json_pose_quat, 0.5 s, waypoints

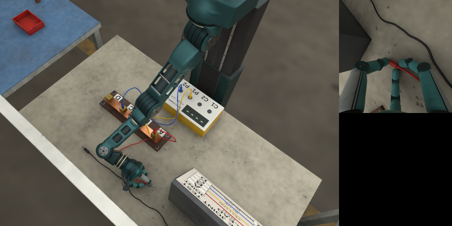R 521 142 19, -13 55 -83, 18 -81 -56, 23, tips 0 -25 152, 15 9 151, -15 8 152. Base. Camera 675 379 1228, -35 -30 -89, -70 72 4
{"arm": {"position": [0.521, 0.142, 0.019], "rotation": [0.292, -0.950, -0.107, 0.036], "gripper": 0.023, "thumb": [0.000, -0.025, 0.152], "index": [0.015, 0.009, 0.151], "middle": [-0.015, 0.008, 0.152]}, "base": [0.000, 0.000, 0.000]}

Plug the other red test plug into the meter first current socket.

{"arm": {"position": [0.521, 0.142, 0.017], "rotation": [0.291, -0.950, -0.106, 0.036], "gripper": 0.028, "thumb": [0.000, -0.025, 0.153], "index": [0.018, 0.010, 0.155], "middle": [-0.018, 0.010, 0.155]}, "base": [0.000, 0.000, -0.001]}
